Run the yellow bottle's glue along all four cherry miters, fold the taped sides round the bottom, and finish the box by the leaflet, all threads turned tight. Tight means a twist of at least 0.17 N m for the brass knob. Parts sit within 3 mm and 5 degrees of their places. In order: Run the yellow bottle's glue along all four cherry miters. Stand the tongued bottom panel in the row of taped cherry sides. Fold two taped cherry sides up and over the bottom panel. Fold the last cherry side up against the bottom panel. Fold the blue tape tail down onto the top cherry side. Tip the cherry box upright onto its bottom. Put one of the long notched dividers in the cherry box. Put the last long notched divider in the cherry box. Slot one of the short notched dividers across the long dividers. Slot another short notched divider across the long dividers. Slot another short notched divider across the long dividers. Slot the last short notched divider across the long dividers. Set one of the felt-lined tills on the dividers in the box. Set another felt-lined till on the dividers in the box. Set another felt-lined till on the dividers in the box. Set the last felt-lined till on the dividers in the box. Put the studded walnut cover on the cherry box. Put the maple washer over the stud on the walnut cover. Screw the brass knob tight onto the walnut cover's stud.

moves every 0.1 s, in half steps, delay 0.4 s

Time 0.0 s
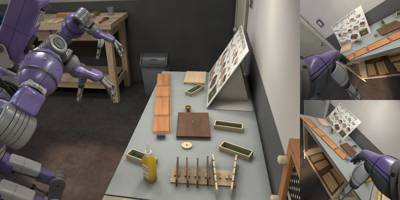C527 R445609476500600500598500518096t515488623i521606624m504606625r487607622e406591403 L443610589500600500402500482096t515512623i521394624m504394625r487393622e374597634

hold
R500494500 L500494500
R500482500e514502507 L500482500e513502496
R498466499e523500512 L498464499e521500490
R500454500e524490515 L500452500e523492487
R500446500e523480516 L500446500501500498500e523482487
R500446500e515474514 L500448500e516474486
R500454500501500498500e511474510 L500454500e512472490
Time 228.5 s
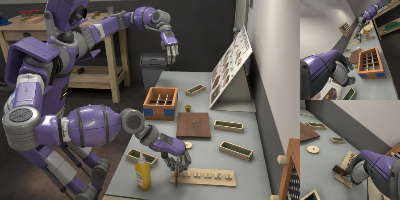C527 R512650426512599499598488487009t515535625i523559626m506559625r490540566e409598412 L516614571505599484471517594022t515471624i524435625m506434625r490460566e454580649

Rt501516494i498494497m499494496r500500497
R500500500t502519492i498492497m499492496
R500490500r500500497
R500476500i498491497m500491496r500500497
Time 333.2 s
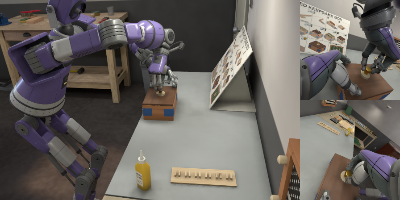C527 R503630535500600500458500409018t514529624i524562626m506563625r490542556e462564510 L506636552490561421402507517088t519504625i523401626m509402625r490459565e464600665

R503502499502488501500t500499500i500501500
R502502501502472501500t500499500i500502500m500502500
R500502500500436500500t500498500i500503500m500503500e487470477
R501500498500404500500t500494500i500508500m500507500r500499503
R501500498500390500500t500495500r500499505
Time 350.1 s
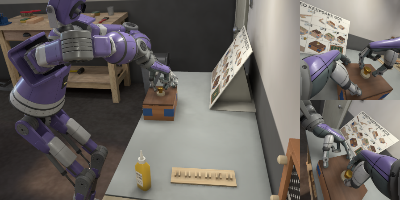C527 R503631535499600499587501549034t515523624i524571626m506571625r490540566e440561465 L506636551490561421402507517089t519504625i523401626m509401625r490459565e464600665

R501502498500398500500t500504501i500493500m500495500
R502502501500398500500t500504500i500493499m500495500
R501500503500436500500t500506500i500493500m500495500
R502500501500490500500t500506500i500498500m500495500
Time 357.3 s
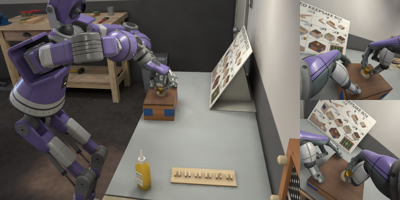C527 R504631534499600500598501479017t513531624i525562626m506562625r490540559e448563474 L506636551490561421402507517086t519502625i524402626m509401625r490459564e464600665

R500502500499614502500e529510583
R500502500499612502500e521496583
R500502500499612502500e513492576
R502502501500578500500t508530487m500489495r499501500e508496554
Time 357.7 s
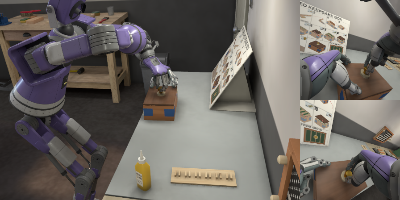C527 R504631535500600500551500414017t513530624i525561626m506562625r490542557e458563492 L506636551490561421402507517086t519502625i524402626m509400625r490459565e464600664

hold
R500502500502508501500
hold
Rt506526490i497484494m499491496
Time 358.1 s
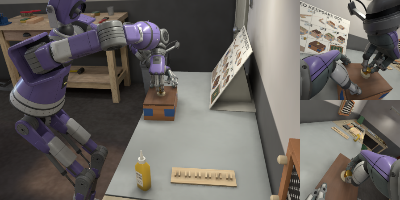C527 R504631535500600499472499404017t513530624i525561626m506562625r490542556e462564508 L506636551490560421402507517086t519502625i524402626m509401625r490459565e464600664

R503502499500496500500t503511497i498493498m500496499
R501502498500490500500t500499500i500501500m500501500
R501502498500488500500t500499500
R503502499502486501500t500499500i500502500m500502500
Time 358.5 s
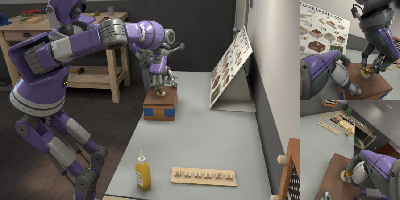C527 R504631535500600500458500409017t514531624i525562626m506562625r489543556e462564511 L506636551490561421402507517086t519502625i524402626m509401625r490459565e464600665

R503502499502456501500t500499500i500502500m500503500
R503502499500414500500t500497500i500505500m500505500e483466464
R500500500501392498500t500493500i499508500m500509500r500498504
R500500500501386498500t501494500i499506499m500506500r501497506
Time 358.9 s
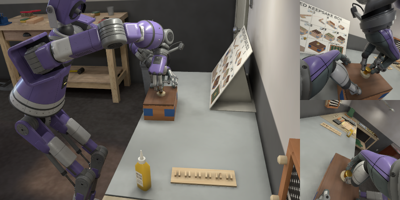C527 R504631534500600499463499407020t514528624i525563626m506563625r489543556e462563510 L506636551490561421402507517086t519502625i524402626m509401625r490459565e464600664

R500500500500386500500t501497500m500502500r501498507e471488417
R500500500500388500500t501504500i500495499m500498500r501499507
R500500500502388501500t500506500i500495500m500495500r500500505
R500500500502392501500e454504411
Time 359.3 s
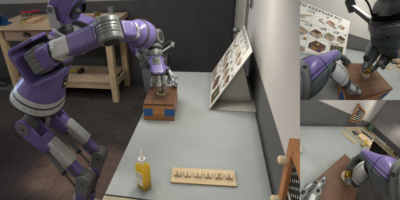C527 R504631534500600500524500403032t514523624i524570626m506570625r489542558e457556500 L506636551490560421402507517086t519503625i524402626m509401625r490459565e464600665

R501500498501430498500t500505500i500496500m500495500
R501500498501480498500t500504500i500495500m500495500
R502502501500534500500t500504500i500495500m500495500
R504502502499572502500t500499500i499500500m500495500e534496560
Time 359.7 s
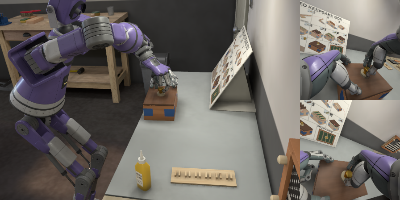C527 R504631534499600500583500444029t515525624i524567625m506570625r490540565e452556485 L506636551490561421402507517086t519503625i524402626m509401625r490459565e464600665

R502502501499588502500t501501500i499499500m500499500
R500502500500592500500t502511497i499495498m500496498r500500499e537506573
R500502500500564500500t503523493i499489497m500492496r500500497
Rt504531488i498484495m499487494
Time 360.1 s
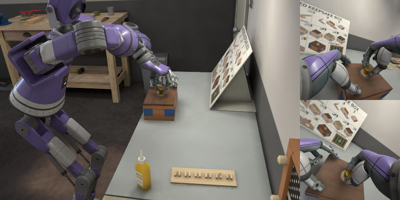C527 R504631534500600500592500462021t515528625i524564626m506564625r490540566e449557480 L506636551490561421402507517086t519503625i524402626m509401625r490459565e464600665

Rt504528489i498486495r500500497
Rt504521493i498489496m499490496r500500497
R501500498500502500500
R501500498500526500500r500500497
